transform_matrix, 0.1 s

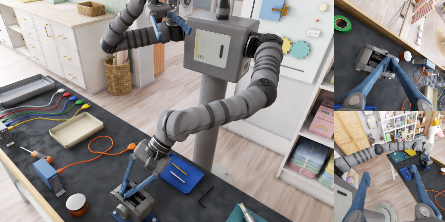R 340 -57 443, 34 84 -41, 93 -38 -1, 124. L 841 117 131, 58 -27 -76, 10 -91 40, 0. Camera 1121 455 735, -66 -46 -59, -58 82 1
right matrix: 0.160 0.926 0.341 0.340 0.380 -0.376 0.845 -0.057 0.911 -0.006 -0.412 0.443; gripper: 0.124
left matrix: 0.805 0.104 0.584 0.841 0.315 -0.909 -0.274 0.117 0.502 0.405 -0.764 0.131; gripper: 0.000

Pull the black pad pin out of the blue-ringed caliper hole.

right matrix: 0.161 0.926 0.340 0.342 0.380 -0.376 0.845 -0.057 0.911 -0.007 -0.413 0.442
left matrix: 0.822 0.118 0.557 0.833 0.307 -0.916 -0.259 0.118 0.480 0.384 -0.789 0.102
